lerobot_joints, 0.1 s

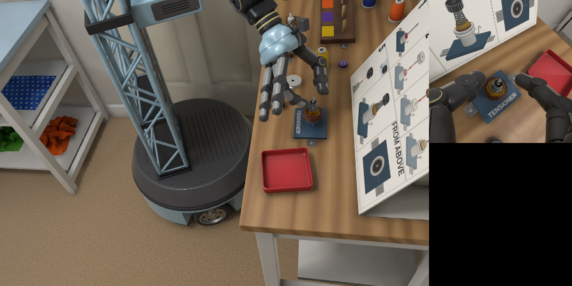R joints 63 28 3 140 13 -38 75, 337 -559 104, 27 -72 -64, -89 -44 13, 42, tips 0 -34 175, 30 125 157, 0 32 178, -30 125 157. Torso joints 523. Camera 74 -1185 767, 1 65 -76, 96 -22 -17
{"j1.pos": 63.4, "j2.pos": 28.1, "j3.pos": 3.0, "j4.pos": 139.6, "j5.pos": 12.5, "j6.pos": -38.0, "j7.pos": 75.2, "grip.pos": 28, "thumb_x.pos": 0.0, "thumb_y.pos": -33.7, "thumb_z.pos": 175.4, "index_x.pos": 30.3, "index_y.pos": 124.5, "index_z.pos": 156.9, "middle_x.pos": 0.0, "middle_y.pos": 31.7, "middle_z.pos": 178.4, "ring_x.pos": -30.3, "ring_y.pos": 124.9, "ring_z.pos": 156.8, "t1.pos": 522.9}

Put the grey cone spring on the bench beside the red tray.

{"j1.pos": 63.4, "j2.pos": 29.6, "j3.pos": 3.1, "j4.pos": 139.4, "j5.pos": 12.3, "j6.pos": -39.3, "j7.pos": 75.4, "grip.pos": 24, "thumb_x.pos": 0.0, "thumb_y.pos": -32.7, "thumb_z.pos": 175.8, "index_x.pos": 30.3, "index_y.pos": 124.8, "index_z.pos": 156.6, "middle_x.pos": 0.0, "middle_y.pos": 28.2, "middle_z.pos": 177.9, "ring_x.pos": -30.3, "ring_y.pos": 124.1, "ring_z.pos": 157.4, "t1.pos": 522.9}
